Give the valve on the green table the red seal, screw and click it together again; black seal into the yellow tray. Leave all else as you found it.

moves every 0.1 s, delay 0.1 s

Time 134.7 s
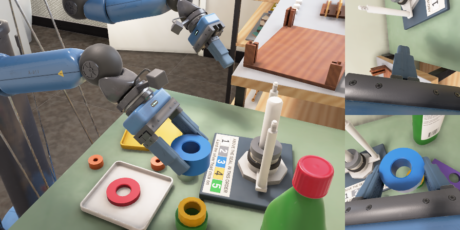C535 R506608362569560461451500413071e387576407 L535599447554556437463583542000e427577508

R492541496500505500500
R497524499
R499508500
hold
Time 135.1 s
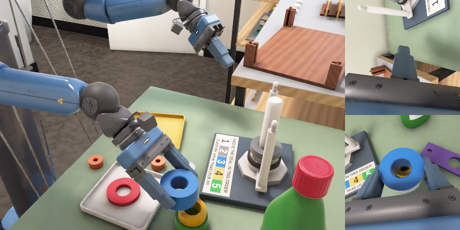C535 R503622360567560457446500416071e387576408 L535599447554556437463583542000e427577508

hold
hold
R511501493500501500500
R520504487
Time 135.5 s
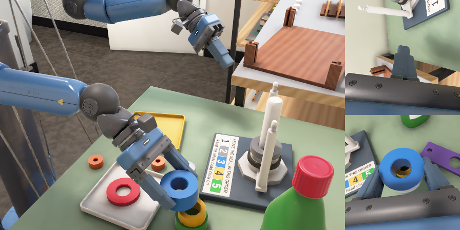C535 R502622360567560457446500416071e387576408 L535599447554556437463583542000e427577508

R516508489
R507511495500500500514
R502507499
hold
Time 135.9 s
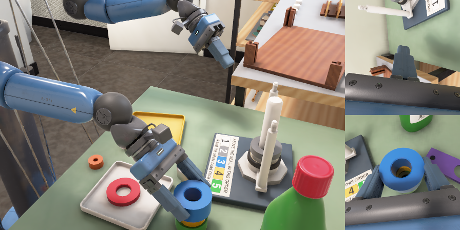C535 R509626356567560457446500416071e395577405 L535600447554556437463583542000e427577508

hold
hold
R500500500
hold
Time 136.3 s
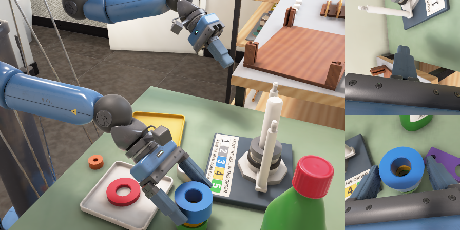C535 R509626356567560457446500416085e395577405 L535599447554556437463583542000e427577508

hold
hold
hold
hold
